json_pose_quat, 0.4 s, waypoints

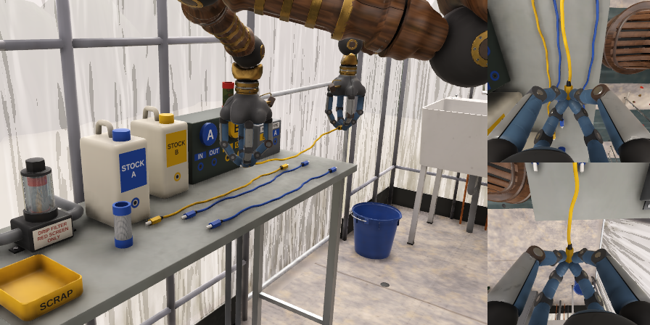R 614 -468 114, 1 0 -100, 69 -72 1, 10, tips 0 -18 177, 16 4 177, 1 12 175, -11 -1 174. L 616 118 111, 1 -1 -100, -72 -69 0, 7, tips 0 15 176, 15 -3 177, 1 -12 175, -11 1 175. Base. Camera -87 1067 462, 57 -77 -29, -80 -60 2
{"right": {"position": [0.614, -0.468, 0.114], "rotation": [0.002, 0.928, 0.372, 0.003], "gripper": 0.010, "thumb": [0.000, -0.018, 0.177], "index": [0.016, 0.004, 0.177], "middle": [0.001, 0.012, 0.175], "ring": [-0.011, -0.001, 0.174]}, "left": {"position": [0.616, 0.118, 0.111], "rotation": [0.000, 0.921, -0.391, 0.006], "gripper": 0.007, "thumb": [0.000, 0.015, 0.176], "index": [0.015, -0.003, 0.177], "middle": [0.001, -0.012, 0.175], "ring": [-0.011, 0.001, 0.175]}, "base": [0.000, 0.000, 0.000]}

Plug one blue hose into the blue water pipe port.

{"right": {"position": [0.598, -0.306, 0.114], "rotation": [-0.001, 0.924, 0.382, -0.001], "gripper": 0.000, "thumb": [0.002, 0.004, 0.162], "index": [-0.010, -0.014, 0.158], "middle": [-0.003, -0.001, 0.168], "ring": [-0.002, 0.009, 0.169]}, "left": {"position": [0.594, 0.281, 0.114], "rotation": [0.001, 0.921, -0.390, 0.001], "gripper": 0.000, "thumb": [0.000, 0.000, 0.167], "index": [-0.011, 0.012, 0.157], "middle": [-0.006, 0.005, 0.164], "ring": [0.004, -0.009, 0.164]}}
